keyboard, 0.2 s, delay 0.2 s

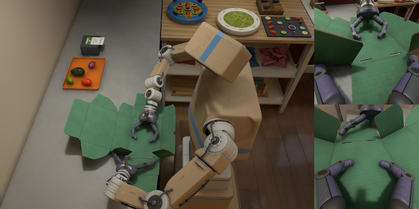R -73 1210 810, -22 48 -85, -97 1 26, 58, tips 0 -38 135, 0 37 136. L -109 1205 725, 25 38 89, 96 0 -27, 126, tips 0 101 126, 0 -102 128. Base. Camera 1219, 0 76 65, 100 0 0

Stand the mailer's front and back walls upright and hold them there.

R> x15 index 0 -1 0 L> d12 f7 w2 k3 q2 j5
